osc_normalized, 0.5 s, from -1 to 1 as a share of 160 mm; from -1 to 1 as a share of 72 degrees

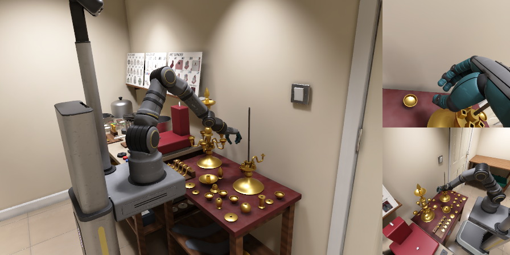R 586 85 208, 30 20 -93, 84 -53 15, 16, tips 13 26 104, 20 53 105, 6 54 105. Base. Camera -271 -860 704, 51 80 -31, 83 -55 -6

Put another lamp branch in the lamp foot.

[-0.245, 0.443, 0.071, -0.039, 0.012, 0.493, 0.61, 0.000, 0.000, 0.000, 0.000, 0.000, 0.000, 0.000, 0.000, 0.000, 0.000, 0.000, 0.000]
